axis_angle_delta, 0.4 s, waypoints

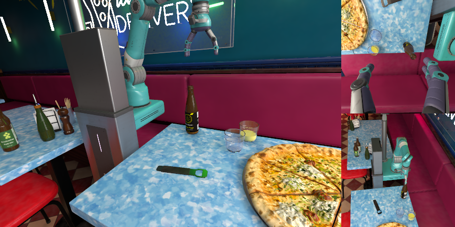R 39 -370 370, -1 1 -100, -2 100 1, 99, tips 0 -57 123, 10 56 124, -10 56 124. Camera -620 -614 381, 80 49 -34, 49 -87 -8

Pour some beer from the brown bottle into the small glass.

position: 0.9 -0.3 -2.3; rotation: 0.41 0.16 0.90 13.3; gripper: 9.3; thumb: 0.0 0.2 -0.1; index: 0.0 -0.4 -0.1; middle: 0.0 -0.4 -0.1
